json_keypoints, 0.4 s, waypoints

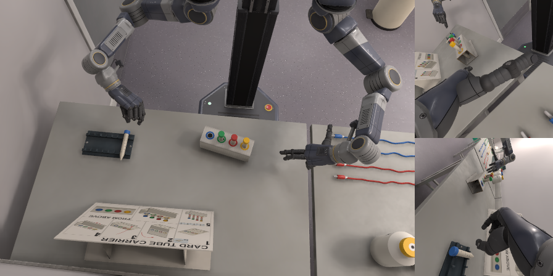R 417 -429 111, 54 1 -84, 20 97 13, 15, tips 15 26 124, 15 68 125, 7 44 74, -10 40 66, -21 40 59. L 493 219 51, 2 7 -100, 24 97 7, 64, tips 123 -19 41, 21 -42 64, 4 -153 102, -16 -136 102, -17 -40 55. Base. Camera 913 -134 1156, -40 -2 -92, -8 100 1
{"right": {"points": [351.8, -429.9, 212.1, 413.4, -446.5, 108.9, 420.5, -412.1, 113.7], "thumb": [15.4, 25.7, 124.2], "index": [15.4, 68.4, 125.0], "middle": [6.5, 43.7, 73.7], "ring": [-9.8, 40.0, 65.9], "little": [-21.4, 39.5, 59.1]}, "left": {"points": [490.7, 210.4, 170.8, 502.5, 259.3, 54.1, 482.6, 178.0, 48.2], "thumb": [123.3, -19.0, 41.3], "index": [21.0, -42.2, 63.5], "middle": [3.9, -153.4, 102.2], "ring": [-15.6, -136.2, 101.6], "little": [-16.9, -39.7, 54.5]}, "base": [0.0, 0.0, 0.000]}

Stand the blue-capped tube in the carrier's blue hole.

{"right": {"points": [329.3, -469.2, 144.4, 413.3, -489.2, 59.2, 414.3, -454.4, 59.2], "thumb": [15.5, 25.0, 124.2], "index": [15.2, 68.2, 125.0], "middle": [6.5, 43.8, 73.9], "ring": [-9.8, 40.1, 66.1], "little": [-21.1, 39.5, 58.7]}, "left": {"points": [490.6, 210.6, 170.7, 502.4, 259.2, 53.9, 482.6, 178.2, 48.1], "thumb": [123.5, -18.9, 41.3], "index": [21.0, -42.2, 63.4], "middle": [3.4, -153.8, 102.0], "ring": [-15.3, -136.6, 101.8], "little": [-17.0, -39.7, 54.5]}}
